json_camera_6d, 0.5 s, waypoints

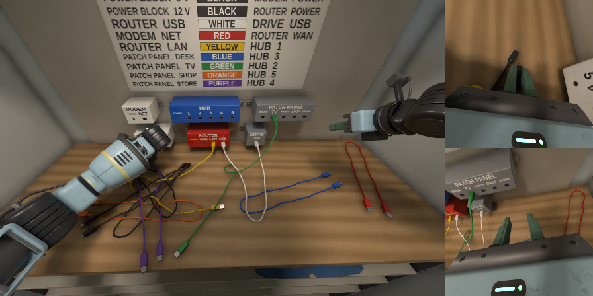R 351 -62 472, -8 0 100, 100 -6 8, 34. L -353 66 637, -67 45 59, 23 -63 74, 11. Base. Head 0 40. Camera 478, 0 -76 -64
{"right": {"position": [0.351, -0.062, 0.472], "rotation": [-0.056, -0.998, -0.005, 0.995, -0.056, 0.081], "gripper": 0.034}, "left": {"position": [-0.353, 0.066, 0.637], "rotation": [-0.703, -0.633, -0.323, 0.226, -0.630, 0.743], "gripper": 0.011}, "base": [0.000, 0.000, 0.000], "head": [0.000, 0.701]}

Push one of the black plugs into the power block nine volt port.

{"right": {"position": [0.351, -0.063, 0.472], "rotation": [-0.056, -0.998, -0.005, 0.995, -0.056, 0.081], "gripper": 0.034}, "left": {"position": [-0.313, 0.022, 0.590], "rotation": [-0.640, -0.742, -0.200, 0.468, -0.583, 0.664], "gripper": 0.000}, "base": [0.000, 0.000, 0.000], "head": [0.000, 0.700]}
